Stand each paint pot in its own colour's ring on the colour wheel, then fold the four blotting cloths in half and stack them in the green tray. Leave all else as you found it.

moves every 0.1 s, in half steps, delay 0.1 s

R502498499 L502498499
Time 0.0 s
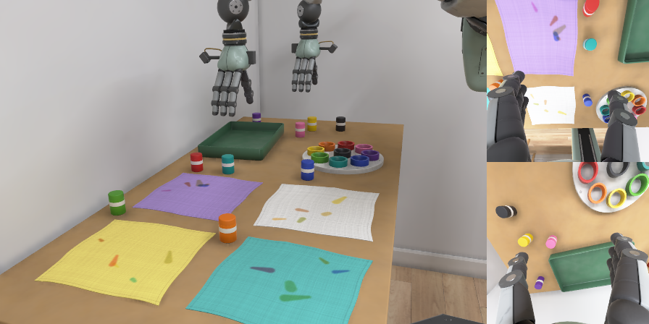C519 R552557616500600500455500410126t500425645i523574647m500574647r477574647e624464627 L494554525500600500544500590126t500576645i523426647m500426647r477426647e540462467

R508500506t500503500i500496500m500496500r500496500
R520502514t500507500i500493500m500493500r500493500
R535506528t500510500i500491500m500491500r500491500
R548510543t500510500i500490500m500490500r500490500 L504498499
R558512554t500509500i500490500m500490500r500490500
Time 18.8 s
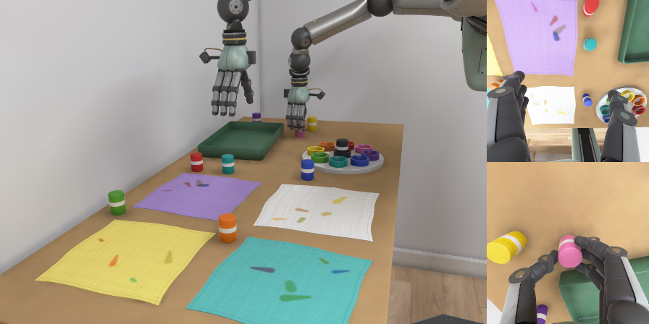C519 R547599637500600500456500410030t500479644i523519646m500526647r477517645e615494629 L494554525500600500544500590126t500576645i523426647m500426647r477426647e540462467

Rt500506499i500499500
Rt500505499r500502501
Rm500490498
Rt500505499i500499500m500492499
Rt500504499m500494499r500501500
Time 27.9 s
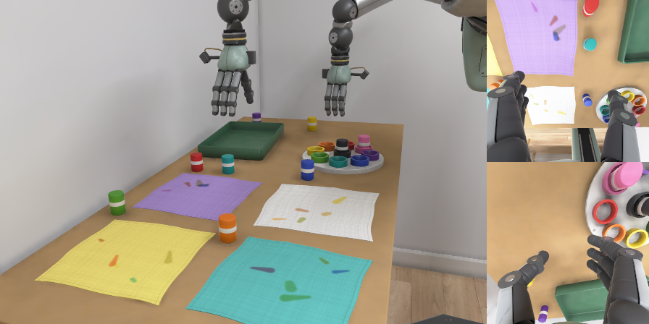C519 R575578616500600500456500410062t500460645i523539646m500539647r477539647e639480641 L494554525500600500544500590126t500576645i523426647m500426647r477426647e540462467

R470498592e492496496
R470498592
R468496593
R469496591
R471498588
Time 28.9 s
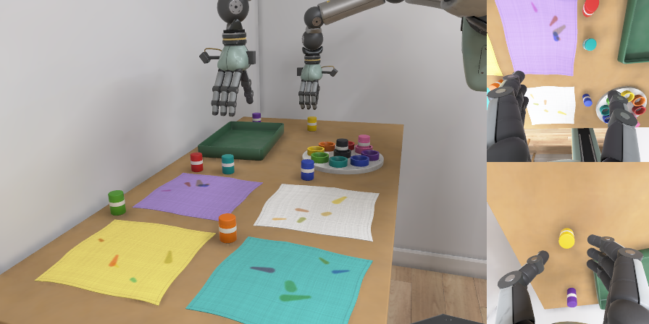C519 R561584657500600500456500410062t500460645i523539646m500539647r477539647e629485637 L494554525500600500544500590126t500576645i523426647m500426647r477426647e540462467

R504514499
hold
hold
hold
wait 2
R501496496
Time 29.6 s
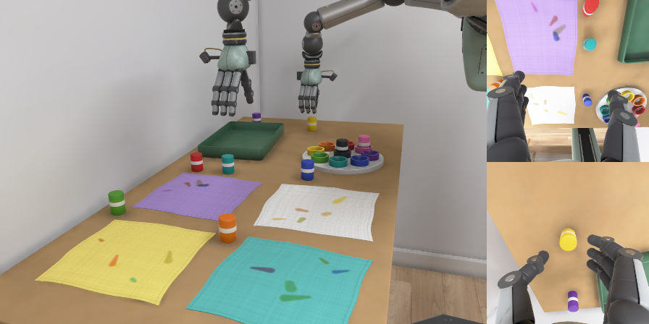C519 R561586658500600500456500410062t500460645i523539646m500539647r477539647e629486637 L494554525500600500544500590126t500576645i523426647m500426647r477426647e540462467

hold
hold
hold
R501506497
R499518498
R499526498
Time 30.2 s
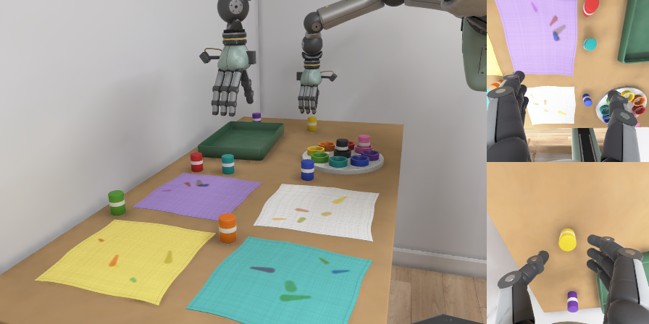C519 R561588657500600500456500410062t500460645i523539646m500539647r477539647e628487637 L494554525500600500544500590126t500576645i523426647m500426647r477426647e540462467

R499530498e486532496
R501534497e489540498
R504534499
R504528499
R501520497
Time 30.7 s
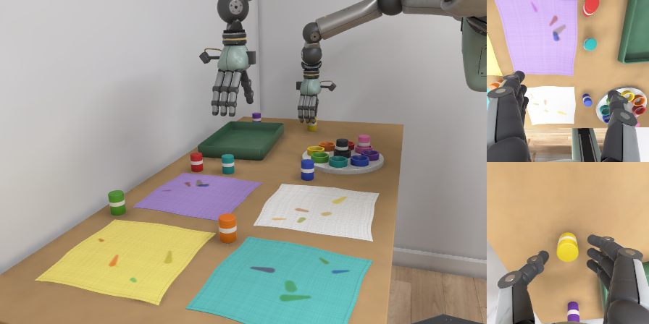C519 R561597658500600500456500410062t500460645i523539646m500539647r477539647e627494637 L494554525500600500544500590126t500576645i523426647m500426647r477426647e540462467

hold
R501500497
hold
hold
R505498496t500504500i500497500m500496500r500497500
R507498496t500507500i500493500m500493500r500493500
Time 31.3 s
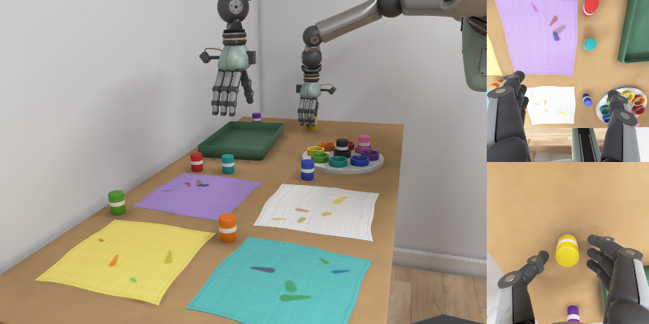C519 R561598657500600500456500410061t500460645i523538646m500538647r477538647e627495637 L494554525500600500544500590126t500576645i523426647m500426647r477426647e540462467

Rt500510500i500490500m500490500r500490500
Rt500511500i500489500m500489500r500489500
Rt500512500i500488500m500488500r500488500
Rt500503499i500499500m500499500r500499500
Rt500506498i500498499m500497499r500497499
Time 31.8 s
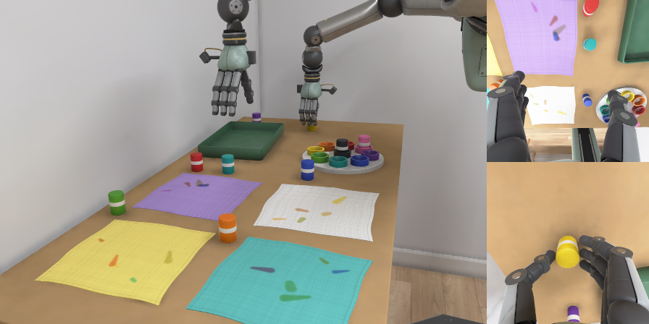C519 R562598657500600500456500410034t500473645i523525646m500525647r477525647e627495637 L494554525500600500544500590126t500576645i523426647m500426647r477426647e540462467

Rt500510497i500496499m500495499r500496499
Rt500514496i500493498m500492498r500492498
Ri500494499m500492498
Ri500496499m500489497
Ri500497500m500487497r500498500
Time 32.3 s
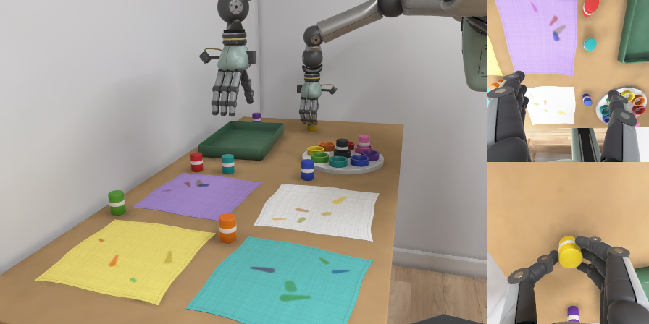C519 R562598657500600500456500410031t500479644i523519645m500527647r477518645e627495637 L494554525500600500544500590126t500576645i523426647m500426647r477426647e540462467

Rt500508498r500498500
hold
R503496497
R503488497
R501476497
R502460499
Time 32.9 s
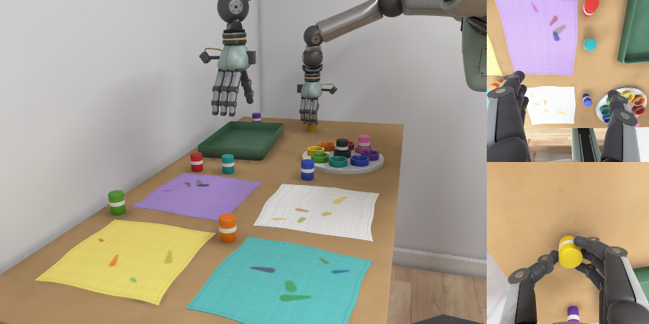C519 R562597657500600500456500410031t500478644i523518645m500527647r477516645e628494638 L494554525500600500544500590126t500576645i523426647m500426647r477426647e540462467

R503448497
R499436485t500509497i500498500m500486497r500499500
R498432469
R494446445
R493470422t500510497m500485496
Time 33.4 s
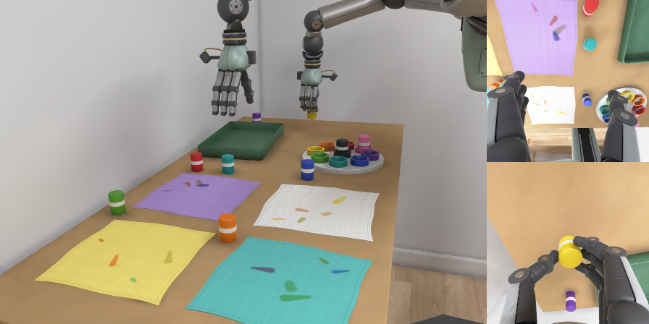C519 R561582653499600500456500410031t500478644i523517645m500527647r477516645e631486638 L494554525500600500544500590126t500576645i523426647m500426647r477426647e540462467

R491486410e486486490
R492494408
R492498408
R492498408
R489498406
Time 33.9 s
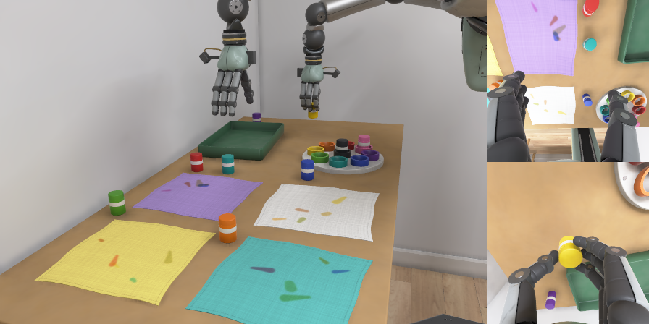C519 R558580629500600501456500410030t500479644i523517645m500527647r477516645e628484636 L494554525500600500544500590126t500576645i523426647m500426647r477426647e540462467

R490498408e461484473
R490498408e461482471
R492496408e461490471
R492498408
R490498408
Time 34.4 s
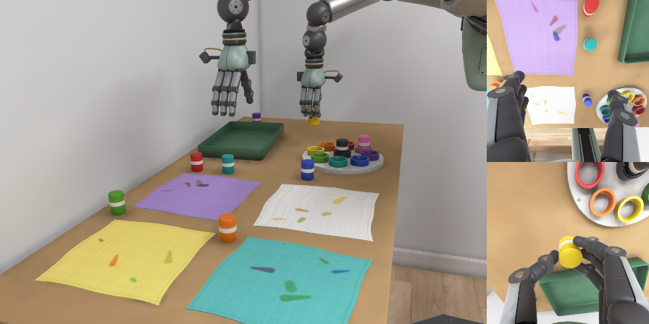C519 R555580605500600501456501410030t500479644i523517645m500527647r477516645e618481630 L494554525500600500544500590126t500576645i523426647m500426647r477426647e540462467

R493500410
R491498410e456492458
R492500414e453482448
R494506420e456492451
R496518438
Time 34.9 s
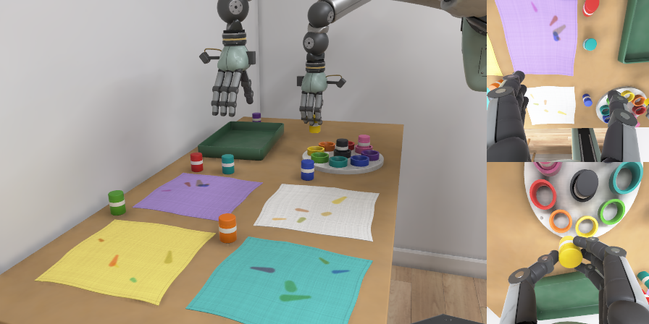C519 R552580581500600501456501410030t500479644i523517645m500527647r477516645e607480619 L494554525500600500544500590126t500576645i523426647m500426647r477426647e540462467

R497530461
R501530483
R503524495498498501500
R503512501
R503504501
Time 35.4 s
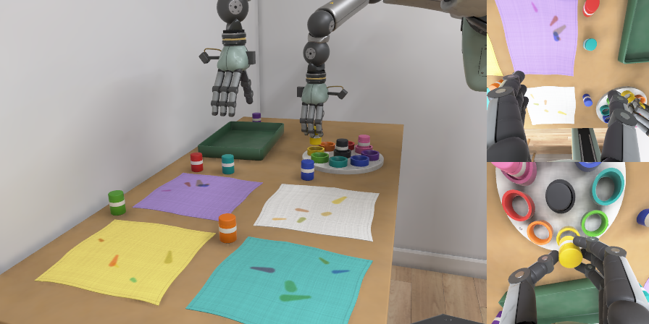C519 R552588574500600500456500410030t500479644i523517645m500527647r477516645e604484616 L494554525500600500544500590126t500576645i523426647m500426647r477426647e540462467

hold
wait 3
R503498501
hold
R503498501
Rt500509498i500498499m500484495
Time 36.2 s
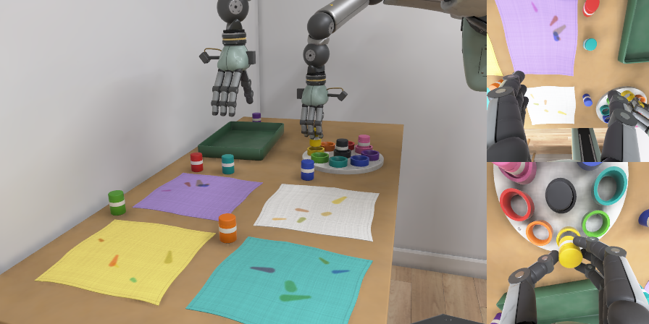C519 R552588574500600500456500410030t500479644i523517645m500527647r477516645e604484616 L494554525500600500544500590126t500576645i523426647m500426647r477426647e540462467

hold
hold
R504500499
R503504497
R503508497
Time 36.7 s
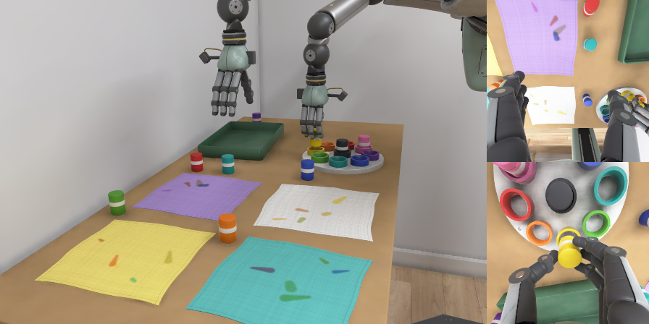C519 R552588574500600500456500410030t500478645i523516645m500526647r477516645e604485616 L494554525500600500544500590126t500576645i523426647m500426647r477426647e540462467

R501510497
R502510499
R502510499
R502510499
R502510499
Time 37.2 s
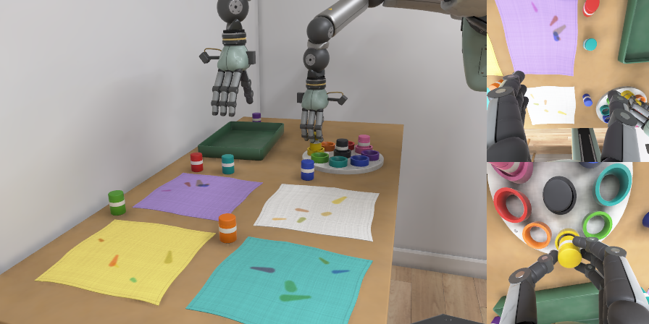C519 R552592573500600500456500410030t500478645i523516645m500526647r477516645e603487616 L494554525500600500544500590126t500576645i523426647m500426647r477426647e540462467

R502510499
R502510499
R504508499
R504508499
R502510499
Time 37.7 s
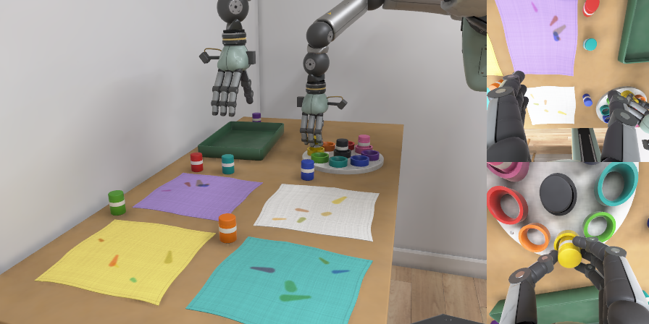C519 R552595573500600500456500410030t500478645i523516645m500526647r477516645e602489615 L494554525500600500544500590126t500576645i523426647m500426647r477426647e540462467

R503510501
R502498499
hold
hold
hold
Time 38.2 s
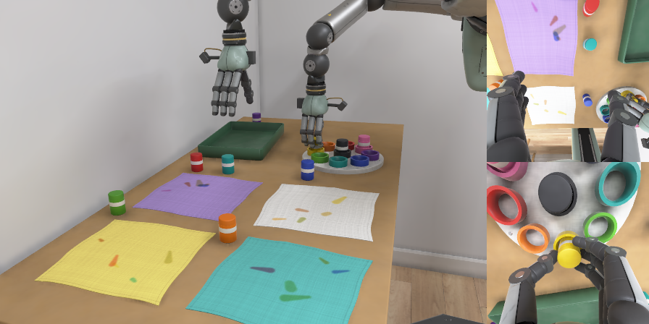C519 R552595573500600500456500410030t500477645i523516645m500525646r477516645e602489615 L494554525500600500544500590126t500576645i523426647m500426647r477426647e540462467

Rt500511496i500500501r500499500
hold
Rt500510497m500488497
Rt500504499i500500499m500495499
Rt500499500i500500499m500499500r500501500
Ri500501499m500501500r500502500
Rt500499500i500501500
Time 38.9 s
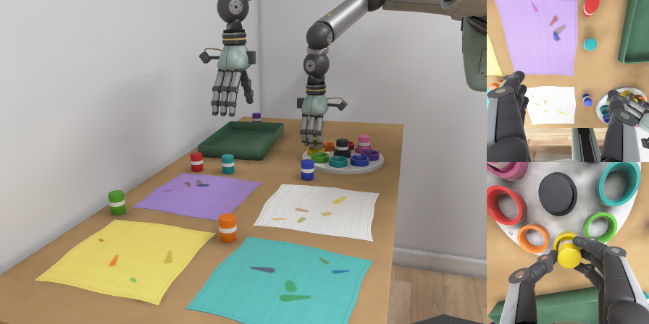C519 R552595573500600500456500410033t500476645i523516645m500527647r477515645e602489615 L494554525500600500544500590126t500576645i523426647m500426647r477426647e540462467

Rt500499500i500502500m500501500r500502500
Rt500498500i500503500m500502500r500503500
Rt500493500i500508501m500505500r500508501
Rt500490500i500512502m500508500r500513502
Ri500512502m500507500r500513502
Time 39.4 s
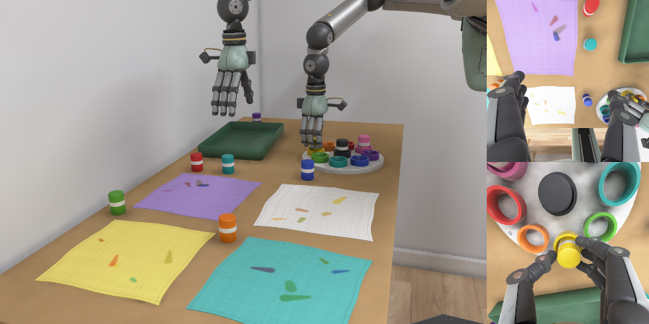C519 R551595573500600500456500410044t500470645i523524646m500532647r477524646e602489615 L494554525500600500544500590126t500576645i523426647m500426647r477426647e540462467

Rm500504500r500509501
Rm500501500
Ri500502500m500499500
Rm500498500
Ri500501500r500501500
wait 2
R503486501t500498500i500503500m500502500r500503500 L511500501t500497500i500503500m500503500r500503500
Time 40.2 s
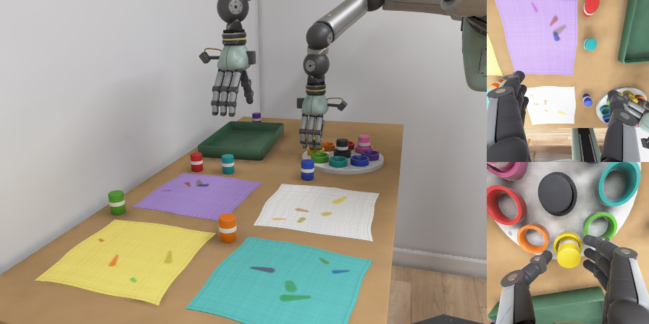C519 R552595573500600500456500410051t500465645i523532647m500534647r477533647e602489615 L494554525500600500544500590126t500576645i523426647m500426647r477426647e540462467

R503472501t500494500i500507500m500505500r500506500 L517502501t500494500i500506500m500506500r500506500
R502456499i500506500 L528506501t500491500i500509500m500509500r500509500
R503442501 L537508502t500490500i500510500m500510500r500510500
R503428514 L546512505t500490500i500510500m500510500r500510500
R506424532 L553514505t500492500i500510500m500510500r500510500
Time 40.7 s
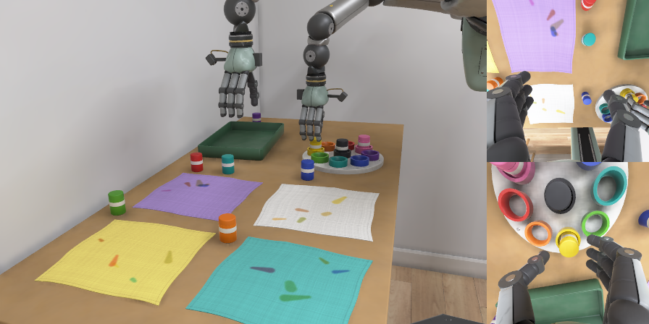C519 R552585574500600500456500410060t500460645i523538647m500538647r477538647e605482617 L500556525500600500544500590110t500565645i523438647m500438647r477438647e540462464

R509440558e534462525 L557516506t500494500i500511500m500511500r500511500
R510462581 L559516507t500494500i500511500m500511500r500511500
R511480594 L559516507t500493500i500511500m500511500r500511500
R510490598502502499500 L559516507t500492499i500511500m500511500r500511500
R510494598 L559516507t500492499i500504500m500504500r500504500
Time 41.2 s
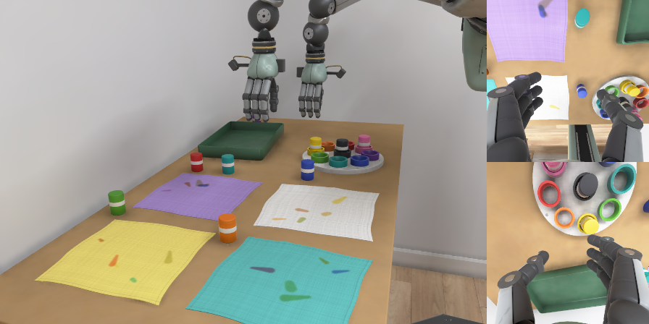C519 R553573593500600500456500410061t500460645i523539647m500538647r477538647e616476626 L515561527500600500544500590084t500555646i523454647m500454647r477454647e539462460

R511492595e534496525 L559518505t500491500i500505500m500505500r500505500
R511492595e530496521 L559518505t500490500
R511492595e527498518 L559518505t500499500i500502500m500502500r500502500
R512494597e522498514 L556522504t500488499i500508499m500508499r500508499
R509494596 L554526503t500500499i500501500m500501500r500501500
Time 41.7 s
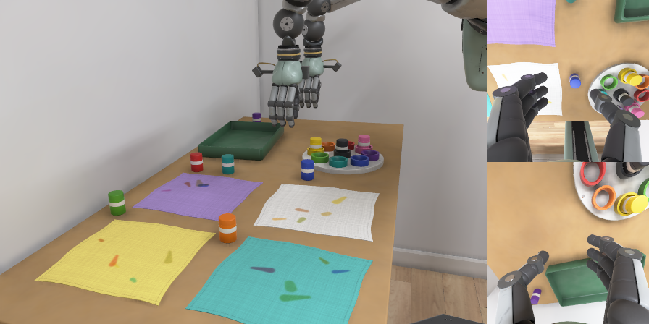C519 R556572619500600500456500410061t500460645i523539647m500538647r477538647e626475633 L530566529500600500544500590068t500546645i523460647m500460647r477460647e538464461

R509492596 L547534503t500497500
R511492595 L539544502t500499500
R510492592 L526550502i500499500m500499500r500499500
R511494587 L517552501
R509494575 L508546499
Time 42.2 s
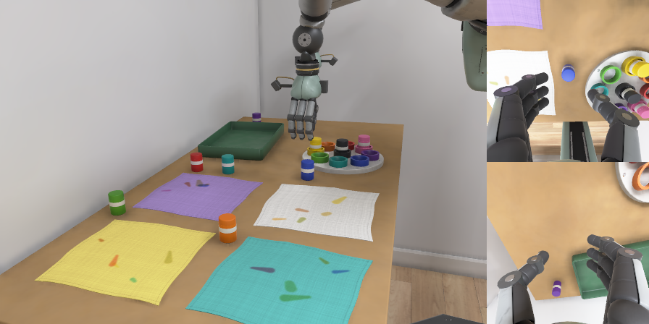C519 R558570646500600500456500410061t500460645i523539647m500538647r477538647e629476635 L540577530500600500544500590063t500541645i523461647m500461647r477461647e536471465

R508494561 L503538497
R506494542 L503526497e498512511
R504496530 L501518497
R503496514 L501508497
hold
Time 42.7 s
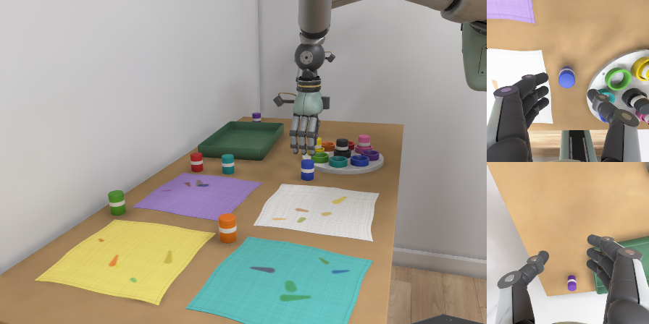C519 R560569660500600500456500410061t500460645i523539647m500538647r477538647e628477635 L541586530500600500544500590062t500541645i523461647m500461647r477461647e535475467

hold
hold
hold
hold
R500498494 L503496495
hold
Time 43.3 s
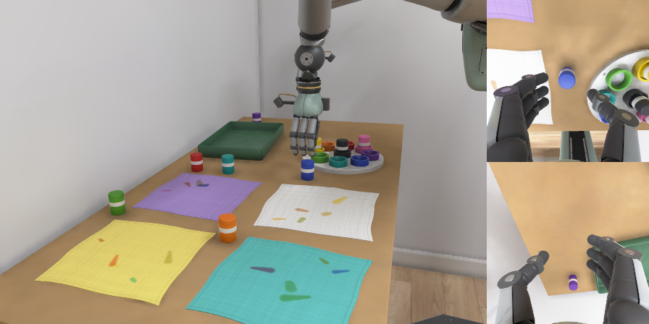C519 R559569659500600500456500410061t500460645i523539647m500538647r477538647e628477635 L541586530500600500544500590062t500541645i523461647m500461647r477461647e535475466

R503498495
hold
hold
L501508497
L501518497
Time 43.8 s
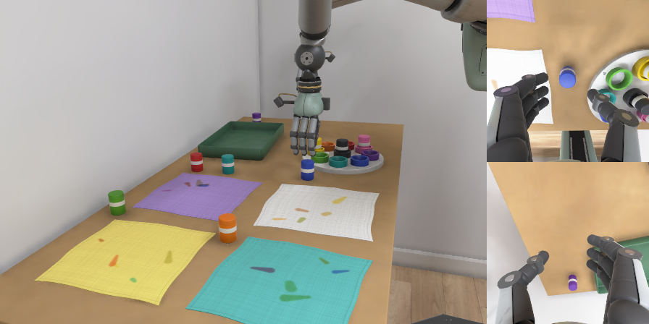C519 R560569659500600500456500410061t500460645i523539647m500538647r477538647e628477635 L541586530500600500544500590062t500541645i523461647m500461647r477461647e535475466

L503528497
L501532497
L501534497
L501532497
L503530497
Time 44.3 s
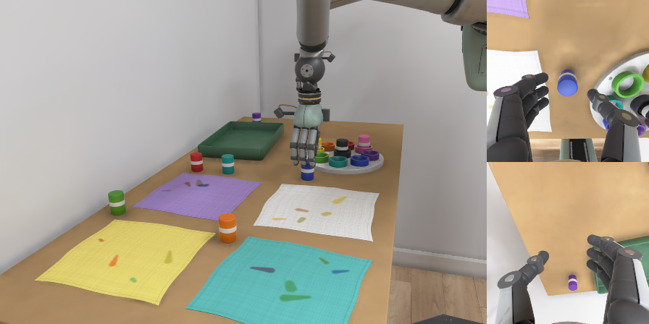C519 R559569659500600500456500410061t500460645i523539647m500538647r477538647e628477635 L541595530501600500544500590062t500541645i523461647m500461647r477461647e534481468

L503522497
L502510499501500502500
hold
hold
hold
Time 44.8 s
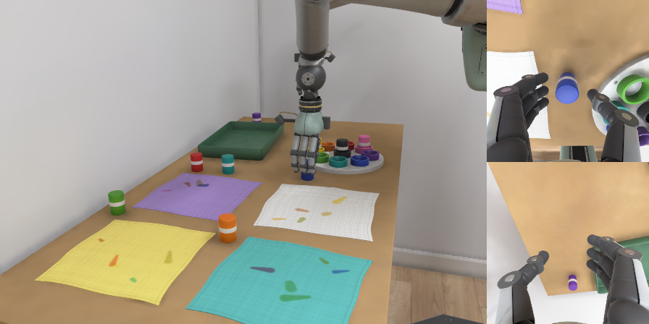C519 R560569659500600500456500410061t500460645i523539647m500538647r477538647e628477635 L541598530500600500544500590062t500541645i523461647m500461647r477461647e534483469

L496498499t500497500i500504500m500504500r500504500
L492498503t500493500i500507500m500507500r500507500
Lt500490500i500510500m500510500r500510500
L500500500t500488500i500511500m500511500r500511500
Lt500488500i500512500m500512500r500512500
Li500503500m500503500r500503500
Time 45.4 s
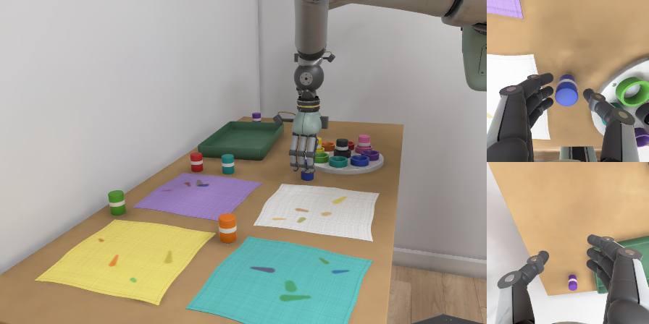C519 R559569659500600500456500410061t500460645i523539647m500538647r477538647e628477635 L540598531500600500544500590041t500531645i523472647m500472647r477472647e534483470

Lt500496499i500502499m500502499r500502499
Lt500492498i500505499m500505499r500505499
Lt500489496i500508498m500510498r500508498
hold
Lt500490497i500505499m500512497r500505499
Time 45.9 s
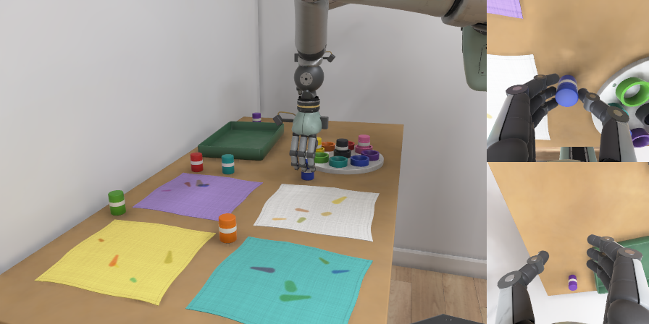C519 R559569659500600500456500410061t500460645i523539647m500538647r477538647e628477635 L540598531500600500544500590031t500523644i523481645m500474647r477481645e534483470

hold
Lm500513497
Li500501500m500514497r500501500
L501496497t500491498i500501500r500501500
L501484497
L502470499
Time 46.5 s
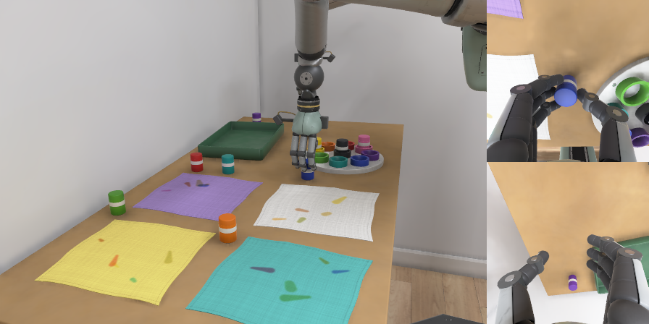C519 R559569659500600500456500410061t500460645i523539647m500538647r477538647e628477635 L540597531500600500544500590031t500522644i523485645m500474648r477484645e534482469

L504450499
L511436501t500490497i500501500m500515496r500502500
L531436511
L551448521
L567468528e513480540
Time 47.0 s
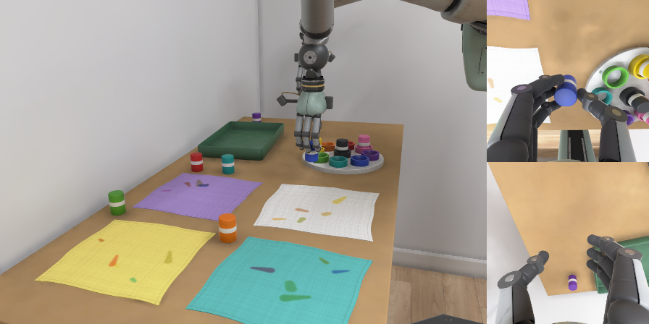C519 R559569659500600501456500410061t500460645i523539647m500538647r477538647e628477635 L546583533500600500544500590031t500522644i523486645m500474648r477485645e536474469

L576488531e513492551
L581498534e513502557
L581500534e514506559
L579498533t500491497e519504561
L579500533t500491498
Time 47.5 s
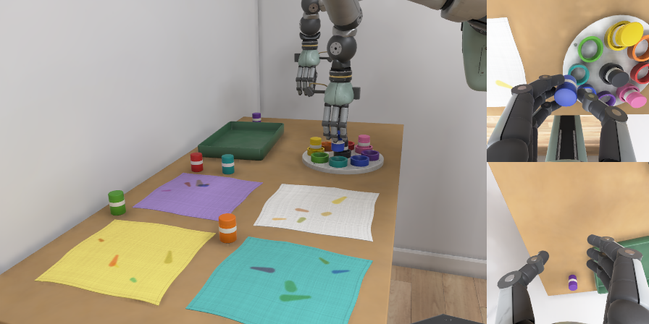C519 R559569659500600500456500410061t500460645i523539647m500538647r477538647e628477635 L567581543500600500544500590031t500522644i523486645m500474648r477485645e540473484

L571510529
L561520524
L538526512
L514526504t500492498i500499501m500512497r500500499
L503516497t500493498
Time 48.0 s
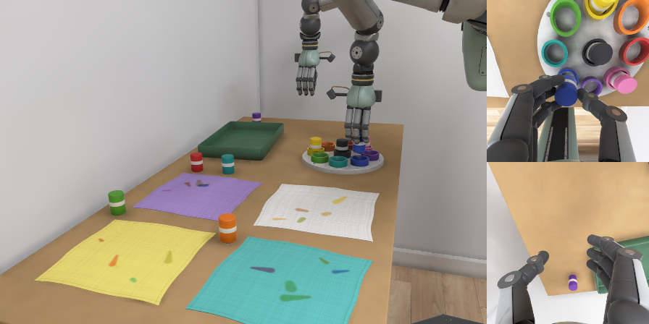C519 R560569659500600500456500410061t500460645i523539647m500538647r477538647e628477635 L580587548500600500544500590031t500523645i523486645m500474648r477485645e544477496

L501506496t500494498m500511497r500499500
Li500499500m500512497
Lm500513497
hold
L503502497m500513496
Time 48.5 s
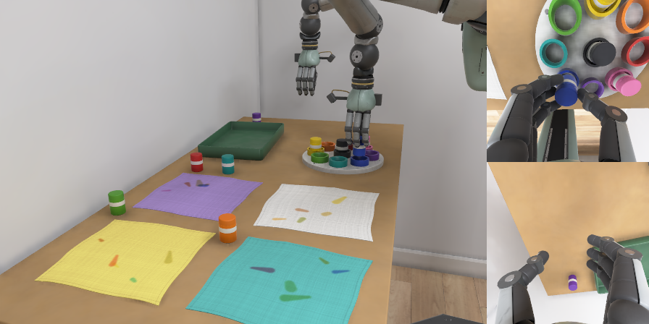C519 R560569659500600500456500410061t500460645i523539647m500538647r477538647e628477635 L580588548500600500544500590031t500523645i523484646m500475648r477484645e544478496

L504506494t500493498i500501500
L504508492t500492498
L504508492r500501500
L503508495
L503510497
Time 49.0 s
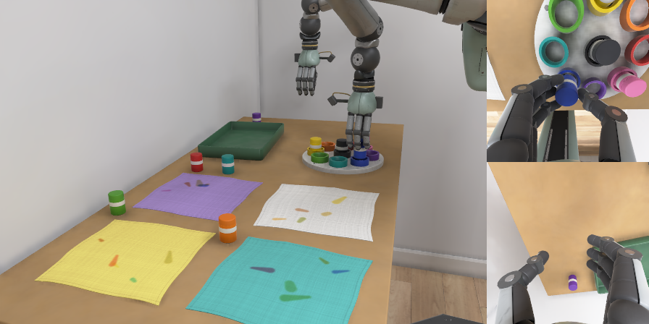C519 R559569659500600500456500410061t500460645i523539647m500538647r477538647e628477635 L581590547500600500544500590031t500523645i523485645m500475647r477485645e543480496

L501510497
L501510497
L501510497
L501510496
L501510496t500493498i500499500m500511497r500499500
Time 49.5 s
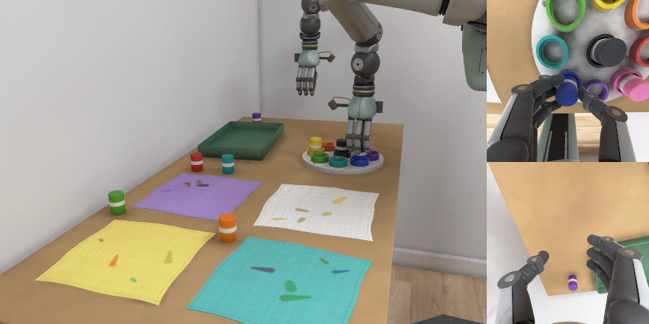C519 R559569659500600500456500410061t500460645i523539647m500538647r477538647e628477635 L581593547500600500544500590031t500524645i523485645m500475647r477485645e543482497

L501510497
L501510497m500512497
L501506497
L501496497t500492498i500501500m500512497r500501500
hold
